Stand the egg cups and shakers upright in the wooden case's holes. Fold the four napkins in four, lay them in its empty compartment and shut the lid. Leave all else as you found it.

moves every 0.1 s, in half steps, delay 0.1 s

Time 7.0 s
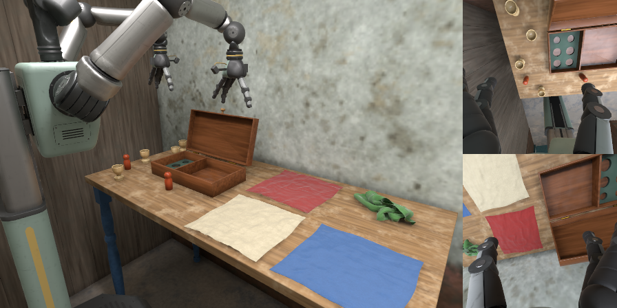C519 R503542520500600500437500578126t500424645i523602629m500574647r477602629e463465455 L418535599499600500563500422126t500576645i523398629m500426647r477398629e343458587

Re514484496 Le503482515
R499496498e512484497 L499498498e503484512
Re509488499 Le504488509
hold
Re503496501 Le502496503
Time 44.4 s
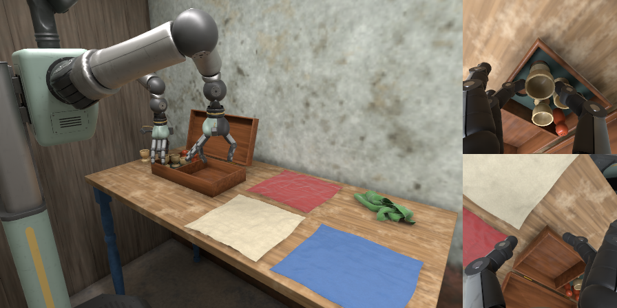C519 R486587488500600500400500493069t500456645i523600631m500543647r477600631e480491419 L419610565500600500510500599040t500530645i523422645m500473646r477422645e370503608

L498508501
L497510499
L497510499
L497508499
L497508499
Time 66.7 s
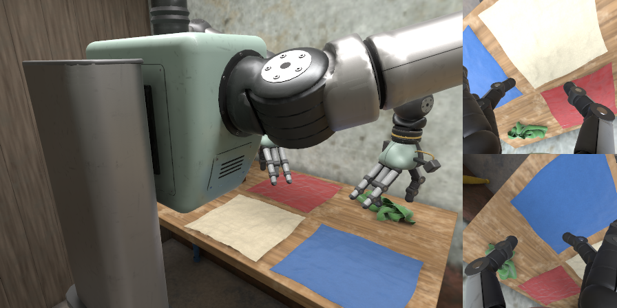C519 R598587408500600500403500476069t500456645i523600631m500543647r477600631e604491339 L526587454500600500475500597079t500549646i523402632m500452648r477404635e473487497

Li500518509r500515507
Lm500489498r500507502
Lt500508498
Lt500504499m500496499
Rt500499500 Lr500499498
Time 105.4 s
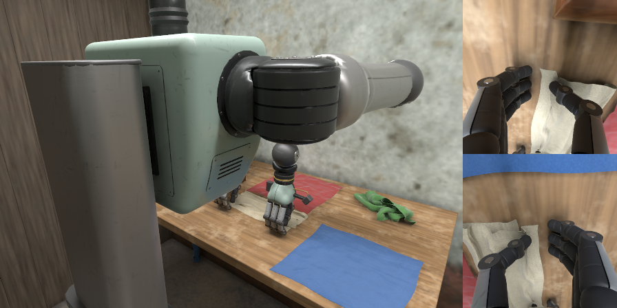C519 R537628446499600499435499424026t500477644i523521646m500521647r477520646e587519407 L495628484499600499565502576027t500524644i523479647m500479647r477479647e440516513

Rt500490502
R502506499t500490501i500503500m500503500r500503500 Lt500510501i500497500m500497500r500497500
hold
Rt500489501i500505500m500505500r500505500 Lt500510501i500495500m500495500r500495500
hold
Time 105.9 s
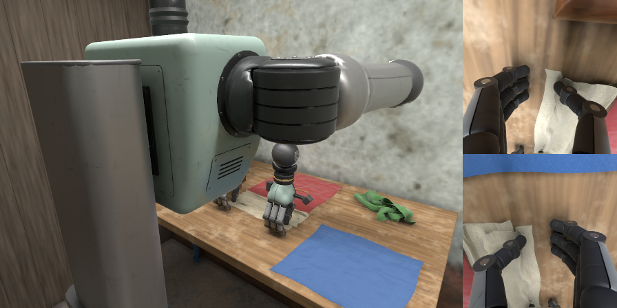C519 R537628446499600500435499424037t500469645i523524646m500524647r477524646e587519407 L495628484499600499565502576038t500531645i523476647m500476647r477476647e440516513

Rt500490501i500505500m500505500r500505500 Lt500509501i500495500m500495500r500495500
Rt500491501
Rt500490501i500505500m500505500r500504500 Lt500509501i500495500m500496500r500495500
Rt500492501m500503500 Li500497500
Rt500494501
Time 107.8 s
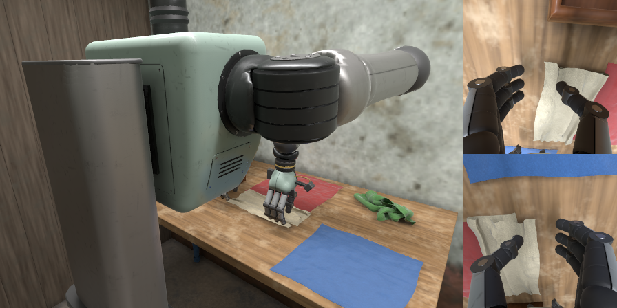C519 R538617446499600500435500424049t500465645i523532646m500532647r477532647e588512405 L496617484500600500565500576048t500534645i523468647m500468647r477468647e438509513

hold
hold
Lt500502501i500496501m500497501r500496501
Lt500512504i500483502m500487503r500484501
Lt500523504i500457498m500473503r500458498
Lt500534501i500442487m500465500r500442487
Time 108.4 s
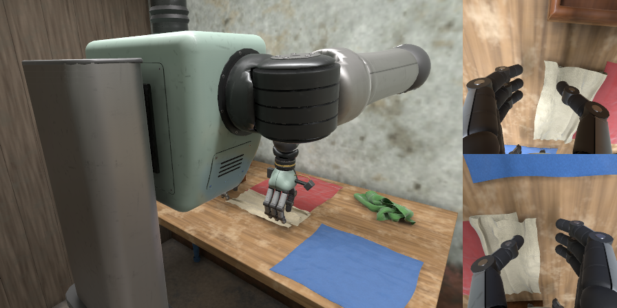C519 R538617446500600501435500424048t500466645i523532646m500532647r477532647e588511405 L496617484500600499565500576055t500537646i523463648m500464648r477463648e438509513

Lt500530498i500449481m500470497r500448482
Lt500520497i500474487r500474487
Lt500512496i500489493r500488492
Lt500508497i500495497r500493495
Lt500504498i500496497
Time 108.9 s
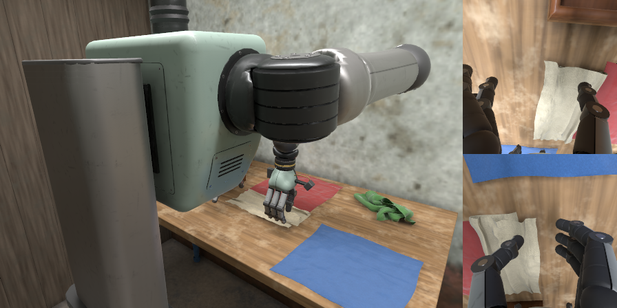C519 R538617446500600501435500424048t500466645i523532646m500532647r477532647e588511405 L496617484500600499565500576126t500572647i523403633m500427647r477403633e438509513

Rt500498501i500504501m500503501r500504501 Li500496497
Rt500488503i500518502m500513503r500517502
Rt500477504i500540500m500527503r500543498
Rt500466500i500554490m500531500r500558487 Lr500498498
Rt500470498i500545486m500530497r500552481
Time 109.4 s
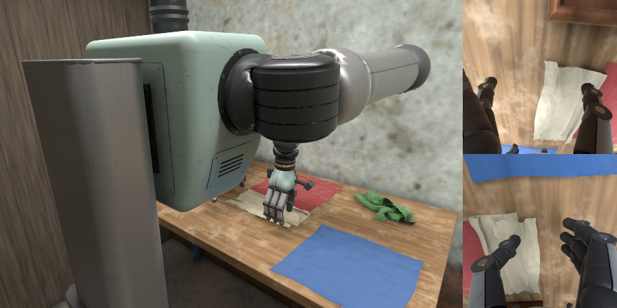C519 R538617446500600501435500424070t500457648i523550649m500544650r477549649e588511405 L496617484500600499565500576126t500575645i523397629m500426647r477399631e438509513

Ri500532483r500527487
Rt500489497i500516489r500511493
Rt500492498i500510492r500506495
Rt500496498
R501500502t500502499m500497500 L501500502503500500500t500496500m500503499r500498498
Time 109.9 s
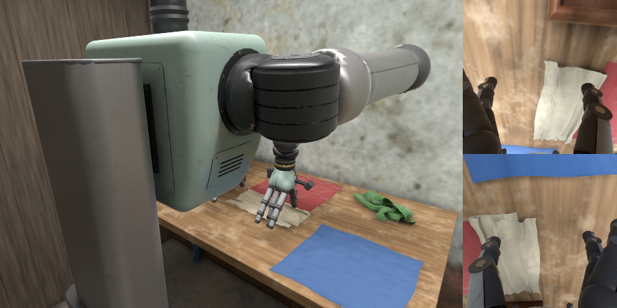C519 R538617446500600501435500424126t500427646i523600631m500574647r477599632e588511405 L496617484500600499565500576126t500575645i523397629m500426647r477399631e438509513

R504502505502500499500t500507500m500493500 L505502506504500499500t500493500m500507499
R510504512506500495500t500509499m500490499 L512504514506500495500t500490500m500509500
R516506521509500492500t500510499m500490499 L517506522509500492500t500489500m500510500r500498498
R518508527511500491500t500509499m500490499 L519508528511498491500t500491500m500510500
R519508528512500490500t500508500m500490500 L522508528512498490500t500492500m500511500
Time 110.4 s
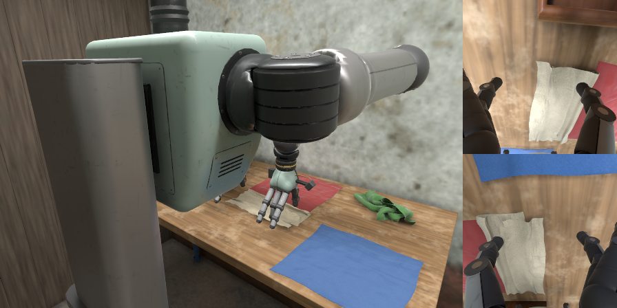C519 R540618450503600504435505424111t500434645i523603629m500563647r477602629e588511406 L498618488503600504565495576112t500565645i523397629m500436647r477400631e438510513

R517506522511500491500t500507500m500490500 L521506524511500491500t500494500m500511500
R513504515508500493500t500506500m500489500 L514504517508500493500t500494500m500511500
R507502508t500507500m500489500 L508502509505500496500t500494500m500511500
Rt500507500m500488500 Lt500493499m500511500
R502500499t500508500m500488500 Lt500492499m500511500
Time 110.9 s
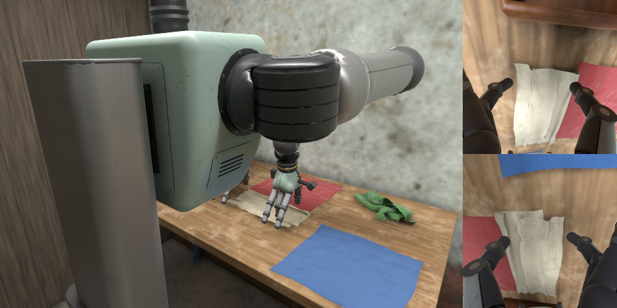C519 R544619455510599511435515425085t500444645i523603629m500547646r477602629e586512407 L503619494510599512564485575086t500556646i523397629m500452647r477400632e438511513

Rt500508500m500488500 Lt500492500m500512500
Rt500509500m500494500 Lt500491500m500511500
Rt500509500m500495500 Lt500491500m500505500
Rt500509500m500496500 Lt500491500m500504500
Rt500509500 Lt500491500
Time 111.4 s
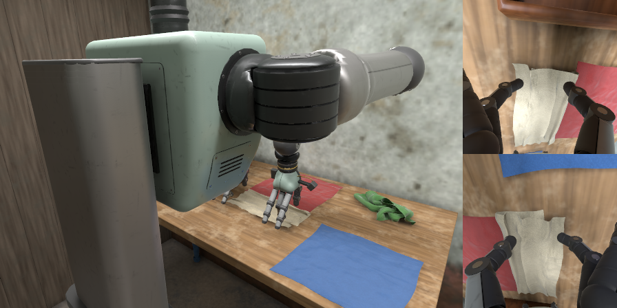C519 R544620456510599512435515425061t500455645i523603629m500534647r477602629e586512407 L503619494510599512564485575059t500545645i523397629m500468647r477400632e438511513

Rt500510500 Lt500490500
Rt500503499i500499501m500494499r500499501 Lt500497500i500501501m500506499r500498498
Rt500509498i500495504m500484496r500495504 Lt500492498i500503503m500515496r500501500
Rt500502500i500501500m500501500r500501500 Lt500498500i500501500m500499500r500497497
Rt500502500i500501499m500505501 Lt500497500i500499499r500497498
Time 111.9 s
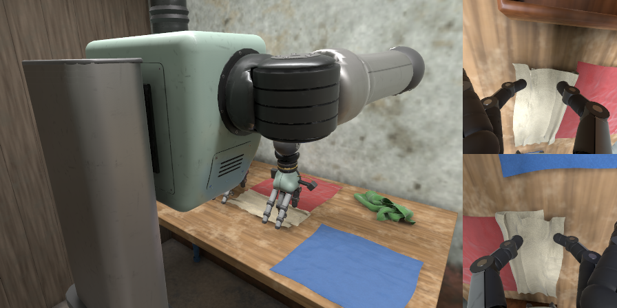C519 R544619456510599512435515425046t500465645i523602629m500528646r477602630e586512407 L503619494510599512564485575046t500536645i523397629m500472646r477400632e438511513

Li500498498r500495495
Rr500501499
hold
hold
hold
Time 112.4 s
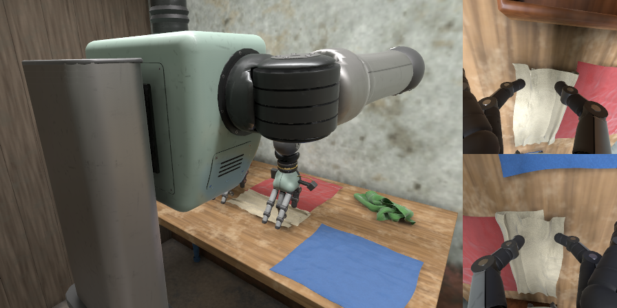C519 R544619456510599512435515425045t500467645i523602629m500530646r477602629e586512407 L503619494510599512564485575045t500532645i523397629m500470647r477398629e438511513

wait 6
R499504498 L499504498
R499508498 L499508498
R499514498 L500514497
R499514498 L500514497
R500516497 L499514498
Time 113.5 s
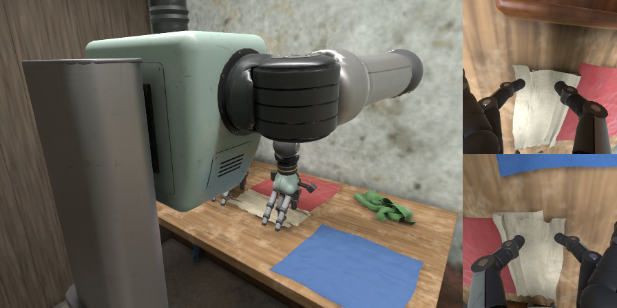C519 R544622456510599511435515425045t500467645i523602629m500530646r477602629e586513408 L503622494510599512564485575045t500532645i523397629m500470647r477398629e439512513

R500516497 L499516498
R497516497 L500516497
R499514498 L500514497
R500514497 L499512498
R499510496 L499510498
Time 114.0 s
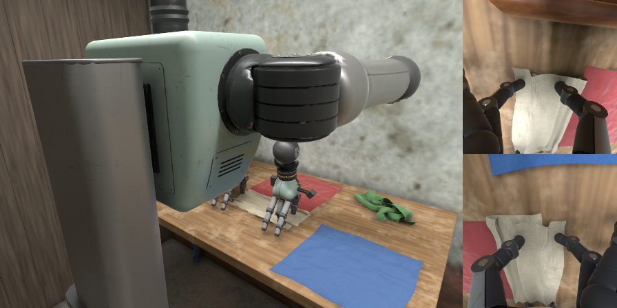C519 R544626456510599511435515425045t500467645i523602629m500530646r477602629e586517408 L503626494510599512564485575045t500532645i523397629m500470647r477398629e440515513

R493506492 L495506494
R488502486 L488502486e501498502
R484502479m500502501e498496504 L483502480
R482500476m500504501 L482500476m500497501
R478500474 L481500475m500496501
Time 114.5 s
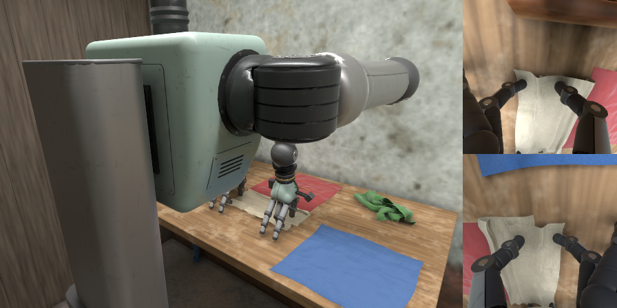C519 R542627453510599512435515425043t500467645i523602629m500528646r477602629e585517409 L501627491510599512564485575042t500532645i523397629m500472646r477398629e439515513

R478500474m500505501 L479502473m500496501
R481500475 L479502476m500495501
R481502475m500505501 L479502476m500494501
R483502478 L480502477
R487500482m500506502 L484502482m500493501
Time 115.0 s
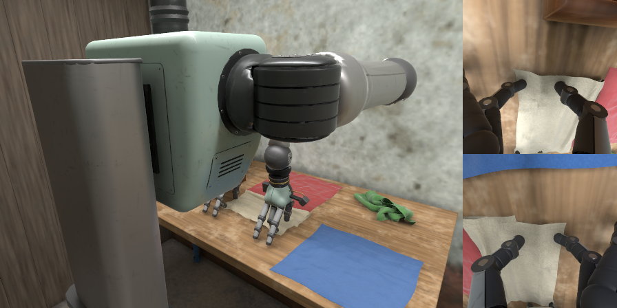C519 R536627447510599512435515425044t500467645i523602629m500529646r477602629e585518409 L496627485510599512564484575043t500532645i523397629m500472646r477398629e437516513

R494502490498500501500 L491502489500500503500
R497504497495500504500 L496504495498500504500m500493502
R499504498494500505500 L499504498494500505500
R500504500492500507500m500507501 L500504500492500507500
R500506500492500507500 L500506500491500508500
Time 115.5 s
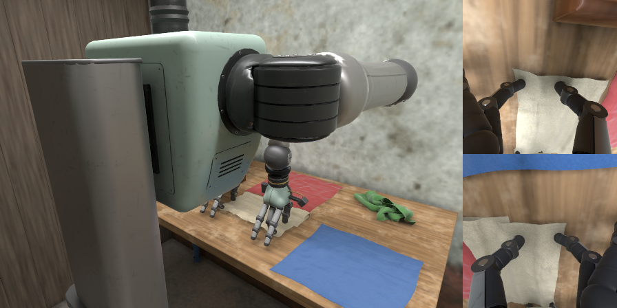C519 R535627445507599508435510425044t500467645i523602629m500529646r477602629e585518409 L494627484507599509564489576044t500532645i523397629m500470646r477398629e438516513

R500506500492500507500 L502506499491500508500
R502506499492500507500m500506502 L499506498492500507500m500494502
R502506499492500507500 L499506498492500507500m500493502
R502506499492500507500 L499508498494500505500
R500506497494500505500 L499508498495500504500
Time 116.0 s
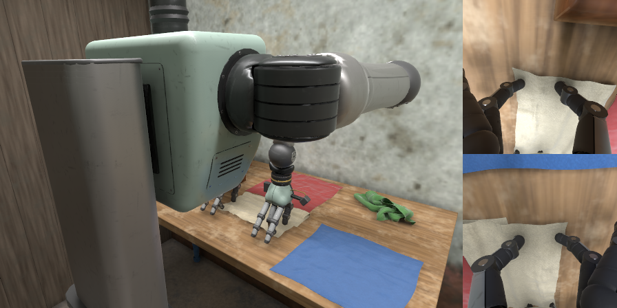C519 R535628445500600500435500424046t500467645i523602629m500531647r477602629e586519408 L494628484500600501565499576045t500532645i523397629m500469647r477398629e440516513

R500506497
hold
Rt500501501 Lt500501500m500495501
Rm500503501
Rm500499500 Lt500499500m500500501
Rt500502500m500495499 Lt500497500i500501501m500505499r500500501
Rt500508498i500497503m500486496r500496503 Lt500493499i500505504m500511498r500502502
Rt500513497i500494505m500480494r500494505 Lt500489498i500506505m500517496r500506505
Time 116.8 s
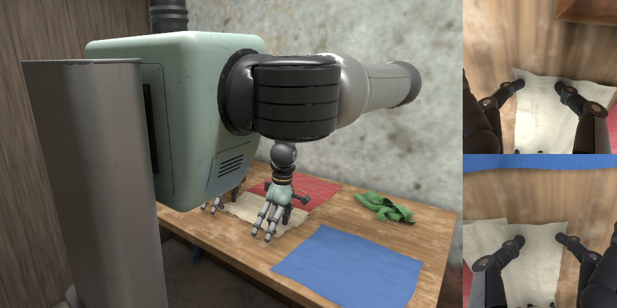C519 R535628446499600499435499424045t500468645i523602629m500530647r477602629e586519408 L494628484499600500565501576043t500531645i523398629m500470647r477397629e440516513

Rt500515496m500479493r500494505 L497506497498500501500t500487497i500506505m500518495r500506505
Rt500512498i500494505m500486497r500494505 Lt500488498i500506505m500513496r500506505
Rt500494503i500505496m500512505r500505496 Lt500505502i500495496m500490503r500496497
Rt500489504m500517506 Lt500509503r500494495
Rt500489504m500513504 Lt500509504m500489504
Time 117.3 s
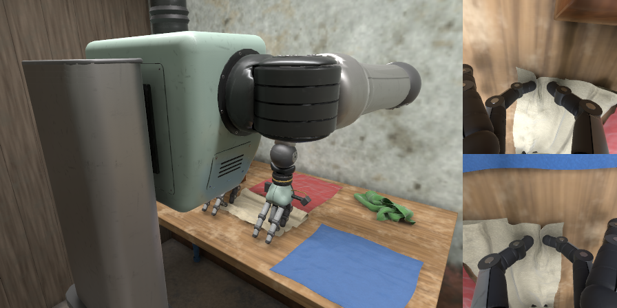C519 R535629445499600499435498424012t500481642i523597634m500511643r477596634e586520408 L495628484499600499565501576015t500520642i523404635m500487643r477403634e440517513

Rt500490504m500505501 Lt500509503m500496501
Rt500495502m500499500 Lt500503501m500501500
Rt500501500i500499500m500493498r500498501 Lt500498500i500501501m500507499r500502502
Rt500506499i500496503m500488497r500494505 Lt500494499i500504504m500512497r500506505
Rt500506499i500494505r500494505 Lt500493499i500506505m500512497
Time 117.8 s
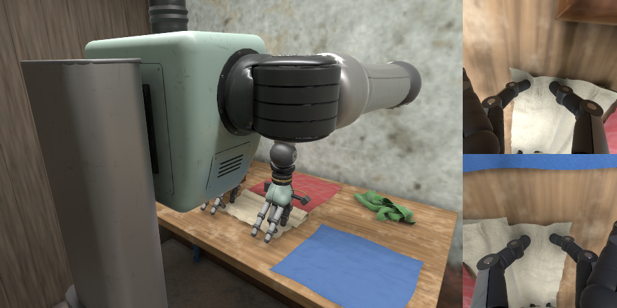C519 R535628445499600499435498424025t500477644i523601631m500520646r477601630e586519408 L494628484499600500565501576025t500523644i523398630m500480646r477398630e440517513

Rt500498502i500503498m500504502r500503498 Li500507506m500507498r500506505
Rt500497501m500504502 Lt500496500i500506505r500506505
Rt500500501i500502498m500499501r500502498 Li500506505m500500501r500506505
Rt500504499i500497502m500490497r500497502 Li500504503r500506504
Rt500508498i500494505m500485495r500494505 Li500502501r500502501
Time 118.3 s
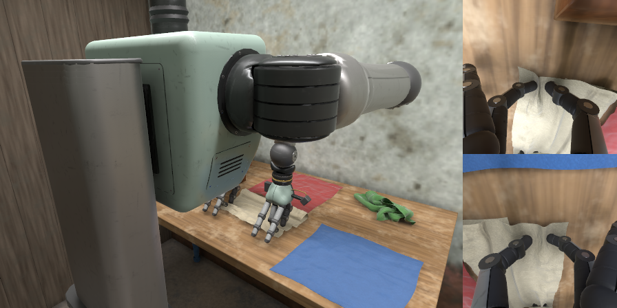C519 R535628445499600499435499424019t500480644i523600631m500516646r477601631e586519408 L495628484499600500565501576010t500517643i523407638m500488644r477407637e440517513

Rt500508498i500494505r500494505 Lt500500501i500499499m500499501r500499499
Rt500505500i500495504m500495499r500494505 Lt500501501i500497498m500498501r500500499
Rt500501501m500501502r500494505 Lt500502502i500499499m500498501r500500499
Rm500504503r500493505 Li500498498m500498501r500498499
Rt500499501i500501499r500497502 Li500496497m500498501r500495497
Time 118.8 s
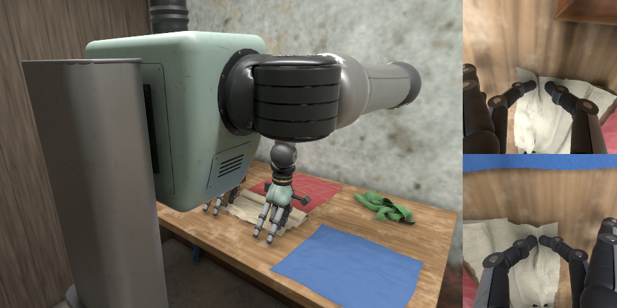C519 R535628445499600499435498424002t500486642i523591638m500506643r477593637e586520408 L495628484499600499565501576012t500516643i523407637m500487645r477410638e440517513

Rt500499502i500503497m500503502r500502498 Li500496497r500495497
Rt500498502i500505496m500503501 Li500497497r500496497
Ri500507495 Li500498498r500496497
R500506497i500508494m500502501r500503497 L499506498i500497497r500497497
Rt500502500i500507494m500495498r500504497 L499508498t500498500m500504499r500497498
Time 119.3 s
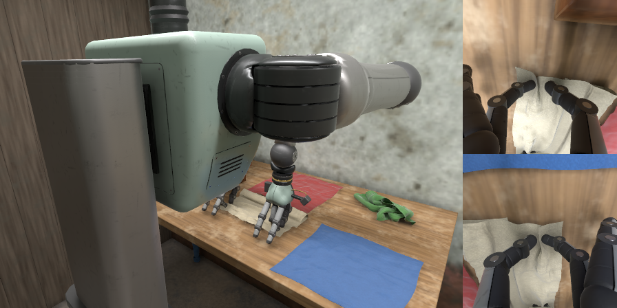C519 R535628445499600499435498424006t500486643i523593637m500510645r477593636e586519408 L495628484499600500565501576013t500516644i523403633m500486646r477402633e440517513

Rt500508497i500503498m500485493r500501500 Lt500491497i500502502m500515494r500501500
Rt500515494i500498501m500476487r500496503 Lt500484494i500505504m500525488r500506504
Rt500516493i500496503m500477487r500493505 Lt500483493i500506505m500525487r500506505
Ri500494504m500477487r500494504 Lt500484493i500507505r500507505
Ri500493504r500493504 Li500507504r500507504
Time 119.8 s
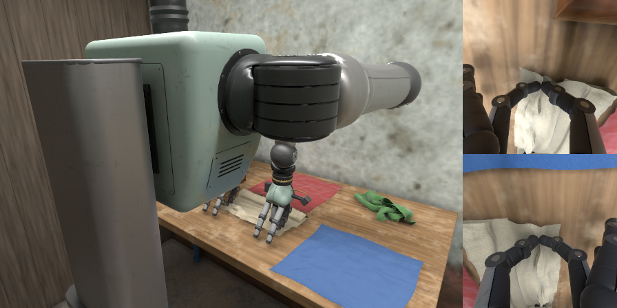C519 R535628446499600499435498424000t500489643i523594636m500506644r477591638e586520408 L495628484499600499565501576000t500511642i523406636m500494643r477406636e440517513

Rt500516493i500493504r500493504 Li500507504m500522488r500507504
Ri500493504m500476486r500493504 Li500507504r500507504
Ri500493504r500494503 Li500507504r500507504
Ri500493504r500495502 Li500507504r500507504
R499504496r500496502 L496502498i500507503r500507503
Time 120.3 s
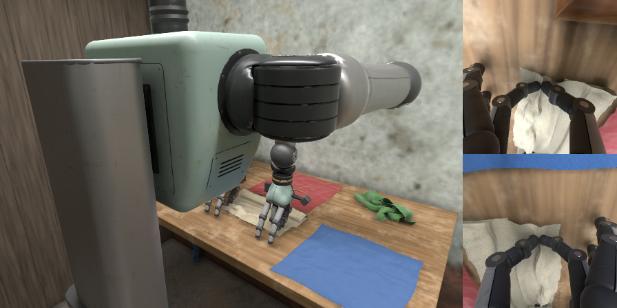C519 R535628446499600499435498424000t500489643i523583643m500506644r477582643e586520408 L495628484499600499565501576000t500511642i523417642m500494643r477417642e440517513

R497498497i500496502r500497501 L496496498
R499490498 L499490498t500484493
R500484500 L500484497
R500480497t500516492 L500480497m500523487
R500480497i500499500 L500478497
